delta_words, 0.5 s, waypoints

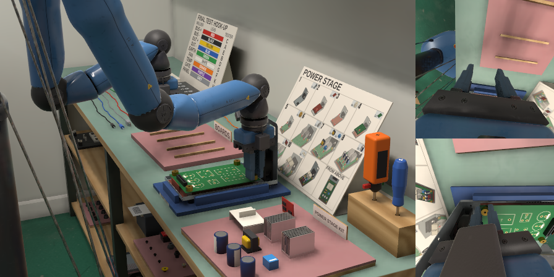R 101 644 1562, 0 100 0, -85 0 -52, 17. L -148 568 1781, 0 100 0, 93 0 36, 50. Base. Camera 704, -1 33 94, 100 3 0

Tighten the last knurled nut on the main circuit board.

R right 0 cw 16 close 7 L away 1 B500500500
